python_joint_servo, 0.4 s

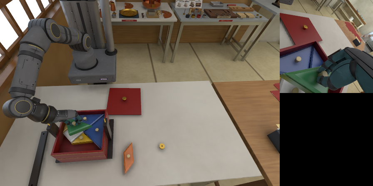R joints 16 45 11 70 27 82 -120, 521 18 189, 0 0 -100, -25 97 0, 7, tips 12 28 104, 20 46 105, 5 49 105. Torso joints 592. Base. Camera 836 256 754, -63 9 -77, 10 99 4
arm.servo_j([0.277, 0.789, 0.186, 1.215, 0.463, 1.427, -2.087])
arm.gripper.move(0.007)
arm.move_thumb(0.012, 0.028, 0.104)
arm.move_index(0.020, 0.046, 0.105)
arm.move_middle(0.005, 0.049, 0.105)
torso.move(0.592)
base.move(0.000, 0.000, 0.000)

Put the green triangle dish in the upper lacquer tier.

arm.servo_j([0.287, 0.820, 0.177, 1.170, 0.480, 1.418, -2.054])
arm.gripper.move(0.000)
arm.move_thumb(0.012, 0.035, 0.102)
arm.move_index(0.019, 0.043, 0.104)
arm.move_middle(0.005, 0.043, 0.103)
